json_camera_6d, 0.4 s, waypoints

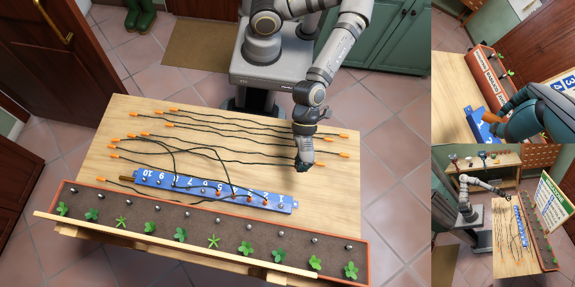R 239 67 783, -9 55 83, 7 83 -55, 3, tips 13 28 104, 13 48 105, 5 38 53. Base. Camera 892, -4 -41 -91
{"arm": {"position": [0.239, 0.067, 0.783], "rotation": [0.994, -0.009, 0.112, 0.069, 0.834, -0.547], "gripper": 0.003, "thumb": [0.013, 0.028, 0.104], "index": [0.013, 0.048, 0.105], "middle": [0.005, 0.038, 0.053]}, "base": [0.000, 0.000, 0.000]}

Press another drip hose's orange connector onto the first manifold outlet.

{"arm": {"position": [0.222, 0.098, 0.758], "rotation": [0.898, 0.051, 0.436, 0.212, 0.818, -0.534], "gripper": 0.000, "thumb": [0.016, 0.049, 0.095], "index": [0.017, 0.029, 0.096], "middle": [0.005, 0.038, 0.053]}, "base": [0.000, 0.000, 0.001]}
